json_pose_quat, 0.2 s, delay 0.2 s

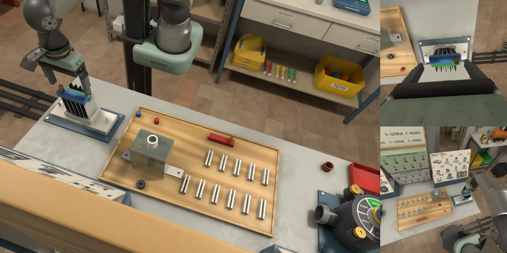R -130 -476 191, 0 0 -100, -100 1 0, 104. Base. Camera 296 -895 757, -7 59 -81, 95 28 13
{"arm": {"position": [-0.130, -0.476, 0.191], "rotation": [0.000, 0.702, -0.712, 0.002], "gripper": 0.104}, "base": [0.000, 0.000, 0.000]}

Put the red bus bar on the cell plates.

{"arm": {"position": [-0.060, -0.462, 0.221]}}
